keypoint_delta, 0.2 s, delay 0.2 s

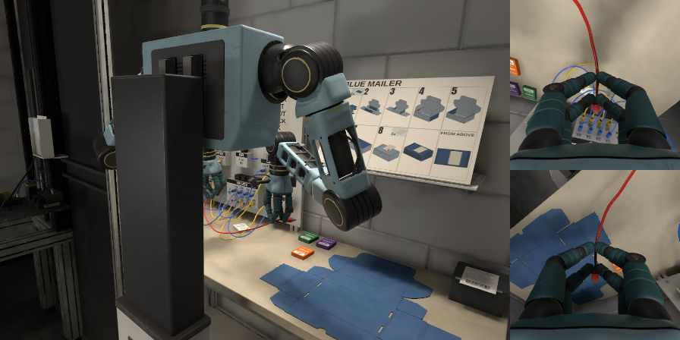R 74 330 882, 0 100 0, -34 0 94, 0, tips 18 -7 130, 19 6 130, -19 7 130, -19 -9 131. L -148 331 1118, 12 99 5, -90 9 42, 0, tips 19 9 130, 19 -6 129, -19 -7 130, -19 8 130. Base. Camera 520, 0 21 98, 100 -2 0

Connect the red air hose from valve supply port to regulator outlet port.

R495499503501501500501501500t500503498i500495497m500494497r500509496 L495501503501500499501500499t500495498i500507497m500508496r500491496 B471578499
